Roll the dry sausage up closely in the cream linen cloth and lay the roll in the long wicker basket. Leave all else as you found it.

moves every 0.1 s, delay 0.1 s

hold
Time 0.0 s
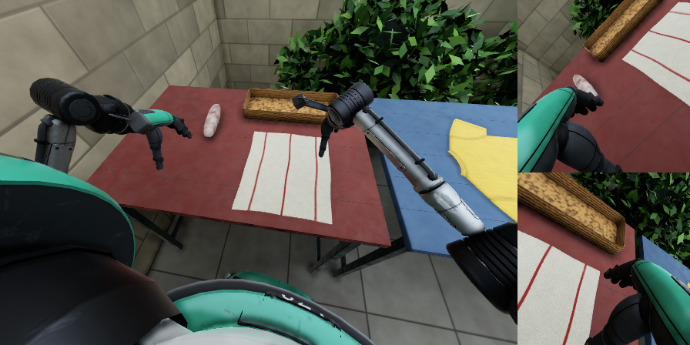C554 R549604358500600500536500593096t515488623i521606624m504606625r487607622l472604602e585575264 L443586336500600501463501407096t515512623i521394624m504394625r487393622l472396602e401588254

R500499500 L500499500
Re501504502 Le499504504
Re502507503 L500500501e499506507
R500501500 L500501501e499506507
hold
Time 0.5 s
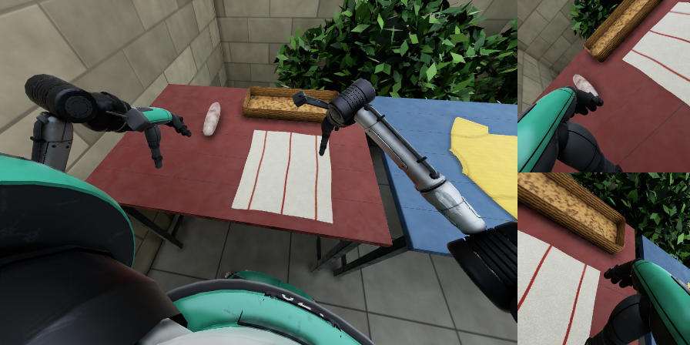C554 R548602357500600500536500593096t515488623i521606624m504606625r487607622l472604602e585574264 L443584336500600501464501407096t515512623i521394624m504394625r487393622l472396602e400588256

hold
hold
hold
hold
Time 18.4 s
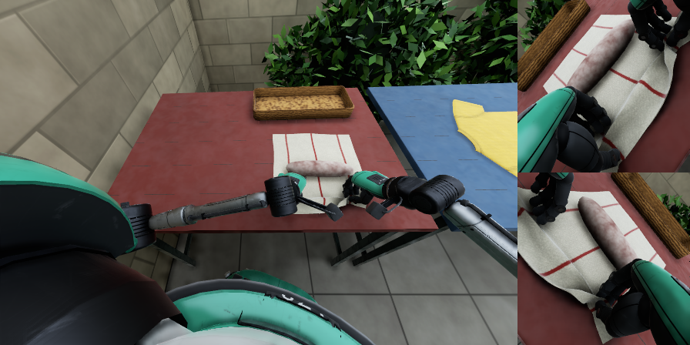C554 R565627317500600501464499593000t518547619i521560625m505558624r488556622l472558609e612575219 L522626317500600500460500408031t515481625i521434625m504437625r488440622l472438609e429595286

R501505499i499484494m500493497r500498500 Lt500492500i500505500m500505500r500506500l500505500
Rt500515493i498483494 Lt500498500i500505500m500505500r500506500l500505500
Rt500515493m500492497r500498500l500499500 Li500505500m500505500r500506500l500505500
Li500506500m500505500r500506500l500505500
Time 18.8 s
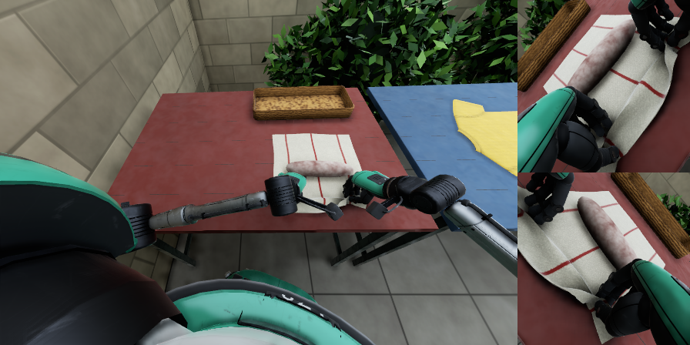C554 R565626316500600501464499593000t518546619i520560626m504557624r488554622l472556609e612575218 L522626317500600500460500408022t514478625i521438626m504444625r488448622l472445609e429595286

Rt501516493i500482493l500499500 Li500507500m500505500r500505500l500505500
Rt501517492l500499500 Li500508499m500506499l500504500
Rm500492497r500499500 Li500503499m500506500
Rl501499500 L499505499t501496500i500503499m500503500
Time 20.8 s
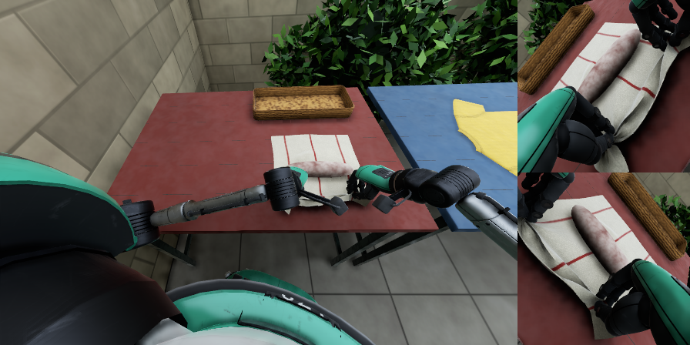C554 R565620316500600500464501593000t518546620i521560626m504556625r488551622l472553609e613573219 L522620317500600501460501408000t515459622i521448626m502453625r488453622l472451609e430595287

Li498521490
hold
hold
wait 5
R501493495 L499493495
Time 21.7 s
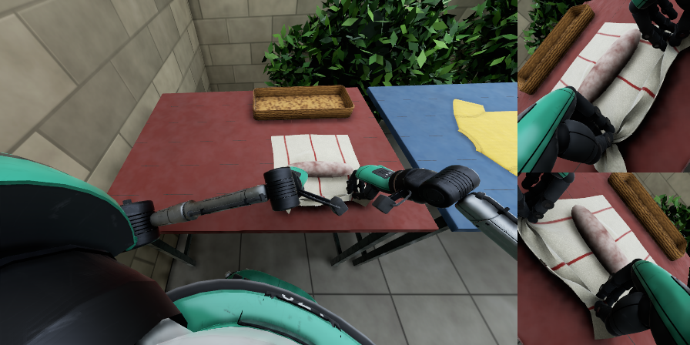C554 R565620316500600500464501593000t518546620i521560626m504556625r488551622l472553609e613573219 L522620317500600501460501408000t516458622i521448626m502453625r488453622l472451609e430595287

R501486493 L499485493
R501482500 L500480500498500500500
R500480510498501501500 L500479510497500500500
R500481517496501501500 L500480518496500501500
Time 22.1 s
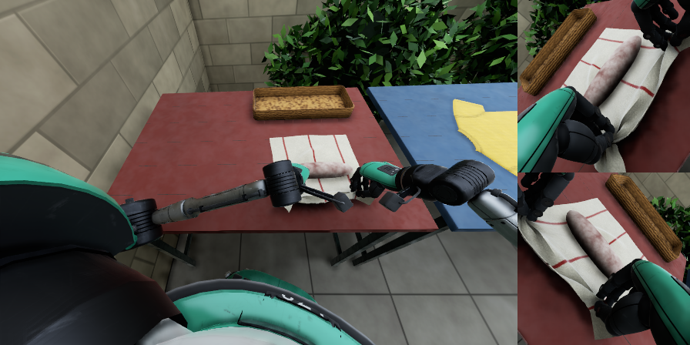C554 R566614315500600499464501593000t518546620i521560626m504556625r488551622l472553609e614572218 L522613316500600499461499408000t516458622i521448626m502453625r488453622l472451609e431595288

R500484519496500500500 L500483519496500501500
R500490512 L500490512
hold
L500499500
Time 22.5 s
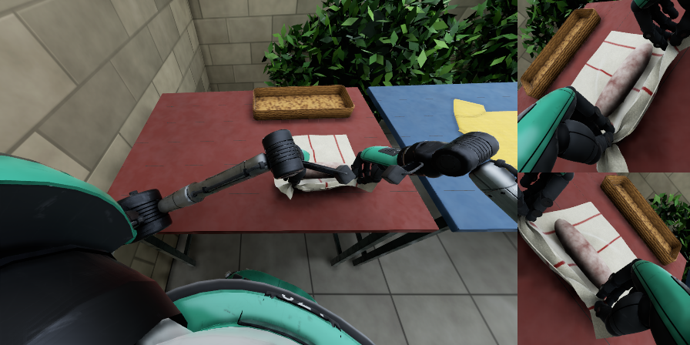C554 R566609321500600495464505593000t518546620i521560626m504556625r488551622l472553609e613572226 L522608322500600495461495408000t516457622i521448626m502453625r488453622l472451609e435593291

hold
hold
hold
hold
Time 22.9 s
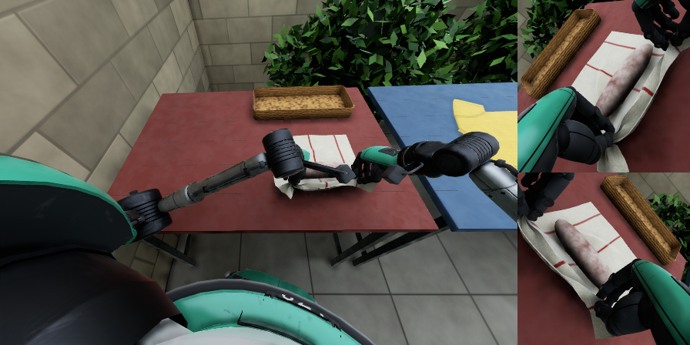C554 R566609321500600495464504593000t518546620i521560626m504556625r488551622l472553609e613572226 L522608322500600495461495408000t516457622i521448626m502453625r488453622l472451609e435593292

R500504490501500500500 L500505490501500500500
R500508481502499500500 L500509480502499500500
R501511475503499500500 L500511475503499500500e494504491
R501511475503499500500 L500511474503499500500e495504491
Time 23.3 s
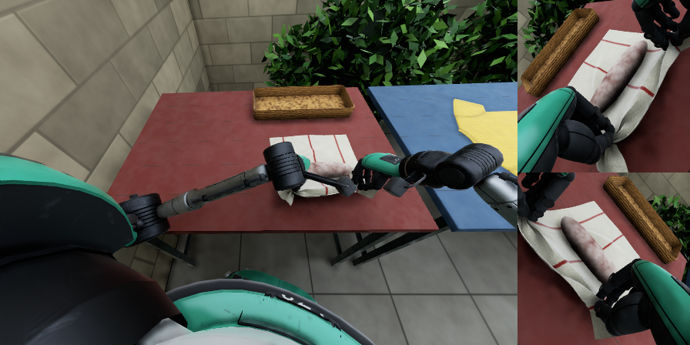C554 R566611316500600497464503593000t518546620i521560626m504556625r488551622l472553609e614571222 L522610317500600497461497408000t516457622i521447626m502453625r488453622l472451609e434594290

R501510477502499500500 L500510476502499500500e497505491
R500508482501499500500 L500509480501499500500
R500504489501499500500 L501505489
hold
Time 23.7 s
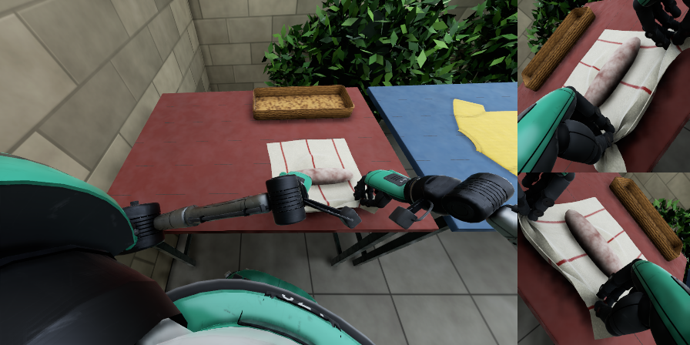C554 R566615307500600500462500593000t518546620i521560626m504556625r488551622l472553609e617568212 L522614308500600500463500407000t516457622i521448626m502453625r488453622l472451609e433596286

L500500500500500500500
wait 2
R500500500
hold
R499496506499499500500 L500496505499499500500
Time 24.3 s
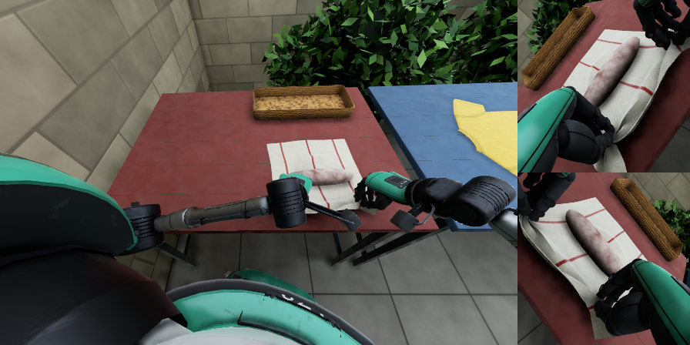C554 R566615307500600501462499592000t518546620i521560626m504556625r488551622l472553609e617567211 L522614308500600500463500407000t516457622i521448626m502453625r488453622l472451609e433596286

R499488517498498500500 L499489515498498500500
R499482527497498500500 L498483526497498500500
R498479533496498500500 L498480532496498500500
R498478536496498500500 L499479535495498500500
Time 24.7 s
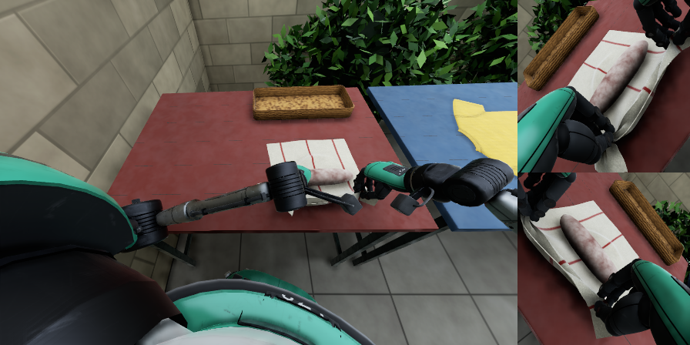C554 R566609315500600497460503591000t518546620i521560626m504556625r488551622l472553609e614571223 L521609315500600497465497406000t516457622i521448626m502453625r488453622l472451609e435595290

R498479538496499500500 L499480536496499500500
R498483539496500500500 L498484537496500499500
R498486539496500500500 L498488538496500499500e505489517
R498490541495500499500 L498492540495500500500e505488517
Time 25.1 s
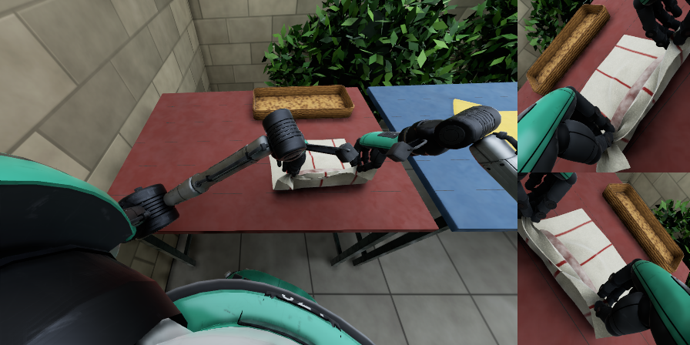C554 R565602331500600491458509591000t518546620i521560626m504555625r488551622l472553609e608571242 L521602331501599490466491406000t516457622i521448626m502453625r488453622l472451609e439591297

R497494542495500499500 L498496540495500500500
R497499540495500500500 L498500538495500499500
R498505536495500500500 L498505535495500499500
R499510533495500499500 L499509532495500500500
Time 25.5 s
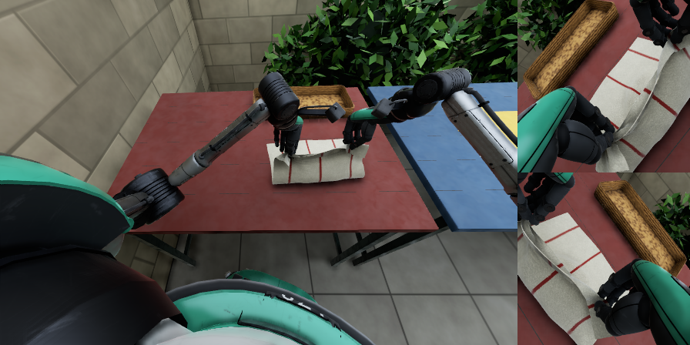C554 R564600346500599483458515589000t518546620i521560626m504555625r488551622l472553609e600567256 L520600345501599483466484407000t516457622i521448626m502453625r488453622l472451609e441587301

R499514530495500499500 L499513528495500500500
R499519525495500499500 L499518523494499500500
R499523519494501500500 L499522518494499499500
R500527511494501500500 L500525510494500499500
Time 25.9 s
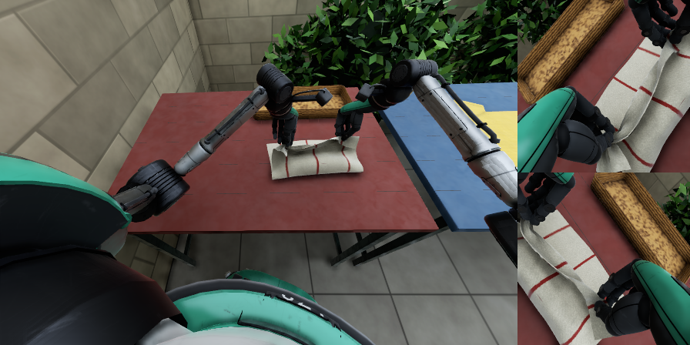C554 R563606360501596473458525587000t518546620i521560626m504555625r488551622l472553609e586561271 L520607358501596473467475409000t516457622i521448626m502453625r488453622l472451609e445585304

R501529504494500499500 L500526504494500500500
R501527499494500499500m500493497 L500526499494500500500
R500525495494500499500 L500524495494500499500
R500521492495500499500 L501520493494500499500
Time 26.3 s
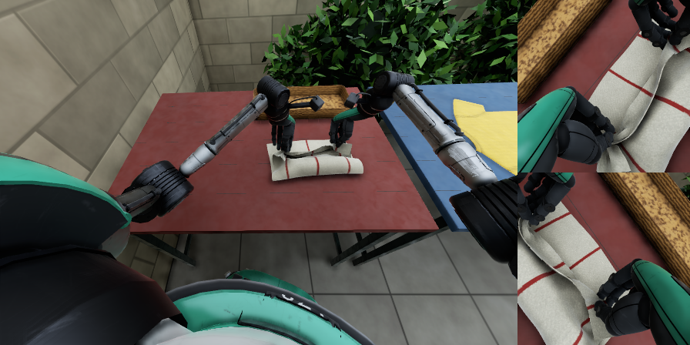C554 R563618361501593464458534585000t518546620i521560626m504555625r488551622l472553609e578560276 L519618359502593464466466412000t516457622i521447626m502453625r488453622l472451609e446586303

R501515489495500500500 L501514491495500500500
R501509490497500500500t501519491 L500508491
L500503495499500500500
Rr500499500
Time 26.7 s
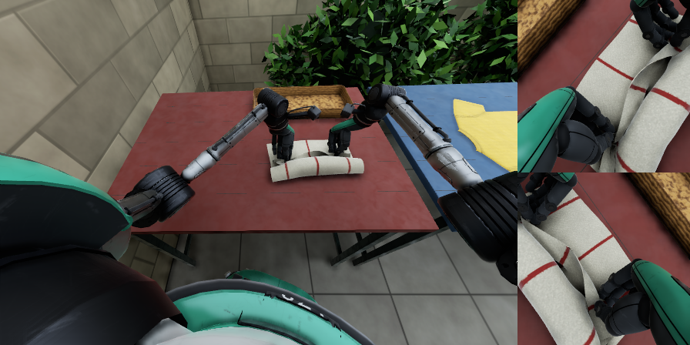C554 R564623357502591458459539582000t518546620i521560626m504554625r488551622l472553609e578561275 L520623356502591458466461414000t516457622i521447626m502453625r488453622l472451609e447588301

Ri499479492m501493497l500499500
hold
hold
R499499502 L501499502
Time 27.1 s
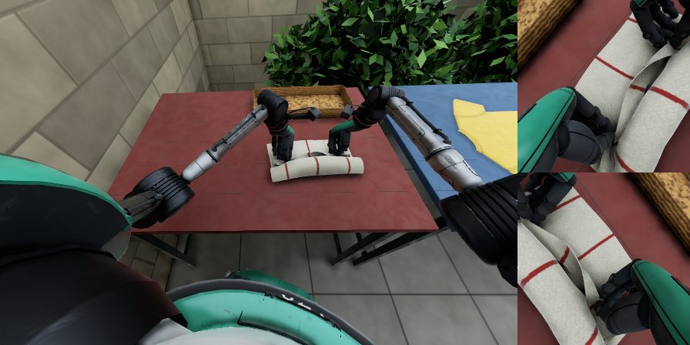C554 R564623357502591459459538583000t518547621i520561626m505554625r488550622l472552609e578562275 L520623356502591458466461414000t516457622i521447626m502453625r488453622l472451609e447588301

R498499504t500511495i500485494m500497498r500504500l500504501 L502499504t502485493i498514494m502503497r500496500l499496501
R497498505t498494501i501497498m499507500r500510500l498511501 L502498505t500502500i500498499m501490500r499487500l498487501
R497496504t497480504i501507499m499514501r500514500l500515500 L501497504t500516502i500491498m501481500r499477502l499482500
R498494503t497477504i500509499m500513500r500515500 L501494504t500520503i501485500m501481500r500484500l501480500
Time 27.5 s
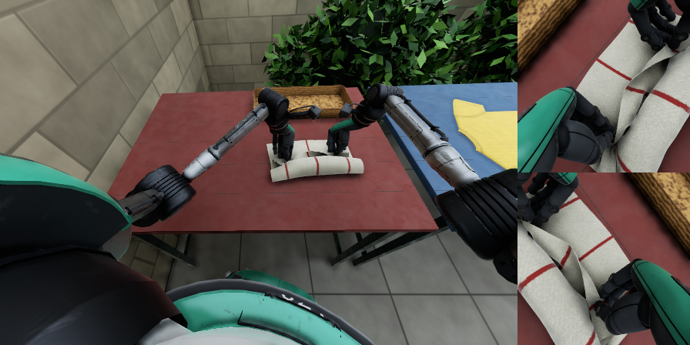C554 R563623358502591459459538583000t518546620i521561626m504556625r488554622l472557610e576560276 L520623357502591458466461414000t515457621i520446626m503450625r487448622l471446610e448587302

R498490503t498482502m500509500l501507499 L502490503t500517503i500485500m501487500r501493499l502489499
R499482503503502500500t499493501l501506500 L501483503t500507501i500491500r501497498
R500474503506503500500t500498500i500501500 L499477503
R497472497510505501500e532510481 L493471503503500500500
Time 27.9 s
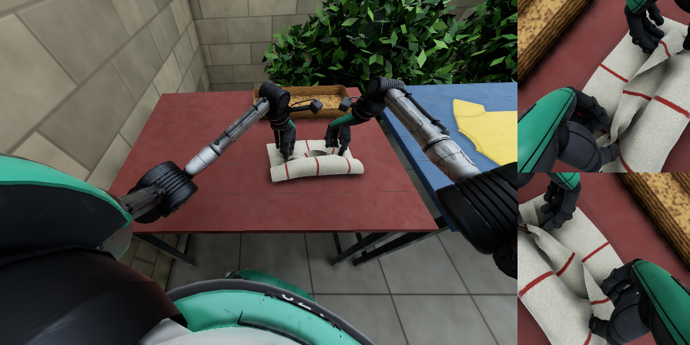C554 R562618360502592460459537584030t515524624i521569625m504569625r488569622l472569609e577559277 L521618359502591458466461414030t515476625i521431625m504431625r488433622l473429609e449585304

R492473491513507501500e536515474 L486469502507500500500
R485483482514508501500 L475477500511500501500
R478494476515508501500 L467487499515500501500
R474500472516508501500 L463493499516500501500
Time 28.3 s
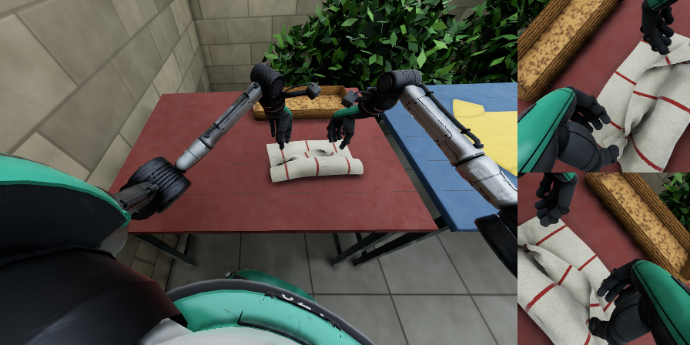C554 R559609357498597477467521592030t515524624i521569625m504570625r488569622l473572610e590566266 L515607360502594467466470411031t515476624i521430625m504431625r488430621l473429609e443584305

R472502470516508501500 L463494498516500501500
R473503470516508501500 L464494498516500501500
R474504470516508501500 L465495498516500501500e456496480
R478507471516508501500 L468496498515499501500e460494481
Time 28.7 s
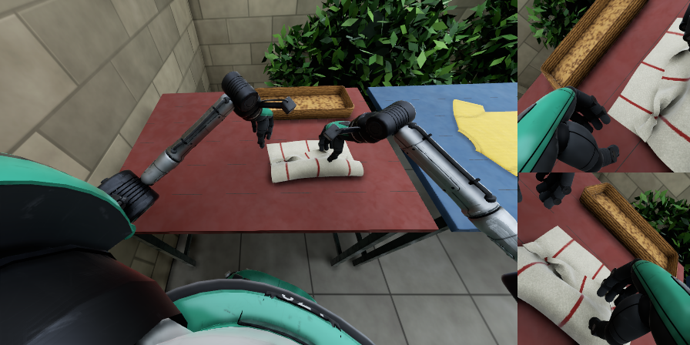C554 R546609344495600504480495598030t515524624i521569625m504570625r488569622l473572610e599579246 L498604360500600494467495406031t515476624i521430625m504431625r488430621l473429609e420585295

R484511472515508501500 L472496498513499501500
R491515474514507501500 L479497498510500500500
R496516478513506500500 L484497499507500500500
R499515482510505500500 L491499500504500501500
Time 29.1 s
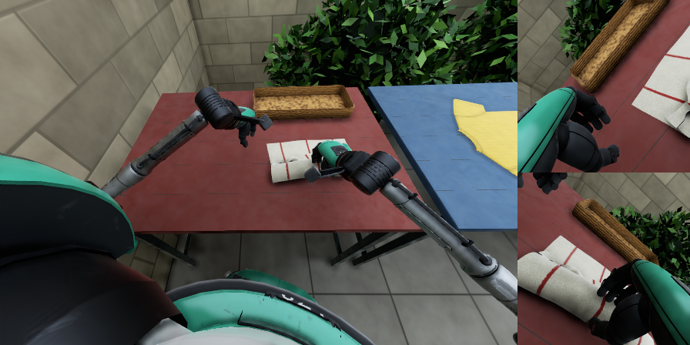C554 R540613334495597524491475596030t515524624i521569625m504570625r488569622l473572610e599585234 L488602360500599511467510406031t515476624i521430625m504431625r488430621l473429609e410583289

R500512487507504500500 L497500500
R500507494504502500500
hold
R501500500
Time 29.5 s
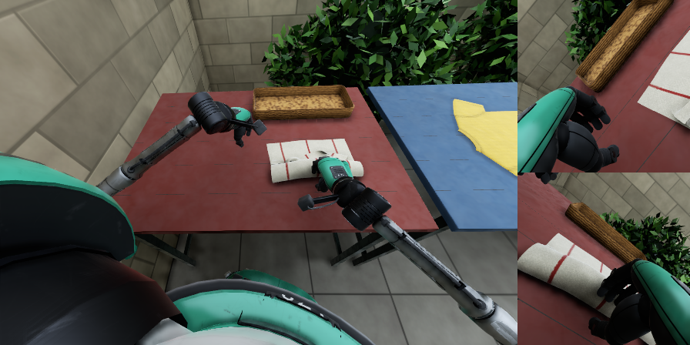C554 R540618329497593536496464593030t515524624i521569625m504570625r488569622l473572610e598589224 L485602360499599514467513407031t515476624i521430625m504431625r488430621l473429609e407582287

hold
hold
Rt515505500i501511501m500505502r500501500
Rt540525492i502534497m500523504r499512502l498504500
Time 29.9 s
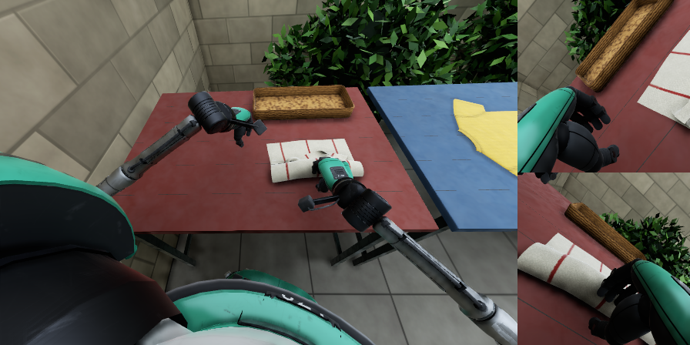C554 R540618329497593536496464593030t515524624i521569625m504570625r488569622l473572610e598589224 L485602360499599514467513407031t515476624i521430625m504431625r488430621l473429609e407582287

Rt550545477i504557484m500554497r498534501l495514498
Rt535559462i504555477m500568482r496558488l490537488
Rt501559455i503538477m500556476r496555479l490541480
Rt488537471i502517486m501527483l494532480
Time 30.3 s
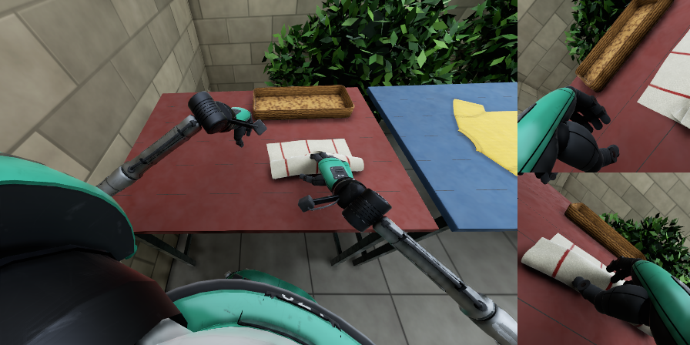C554 R540618329497593536496464593042t572576595i525632609m504634619r484617618l465599604e598589224 L485602360499599514467513407031t515476624i521430625m504431625r488430621l473429609e407582287

Rt487517487i501507492m501510491r499514489l498514488
Rt494506496m500505494r500509491l499507493
hold
Rt498501500i500501499
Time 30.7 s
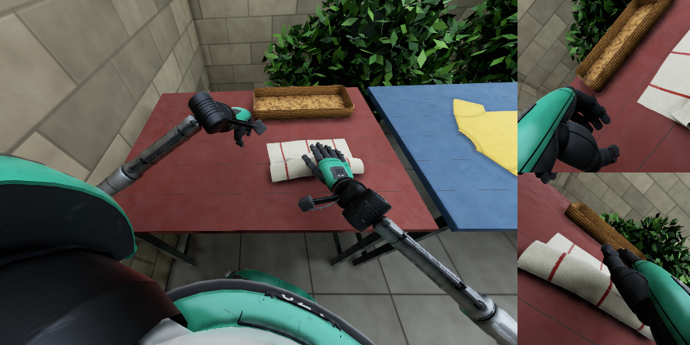C554 R540618329497593536496464593029t557604574i527643597m504652604r483643600l461622586e598589224 L485602360499599514467513407031t515476624i521430625m504431625r488430621l473429609e407582287

Rl500501499
Rl500499500
Rl500499500
hold
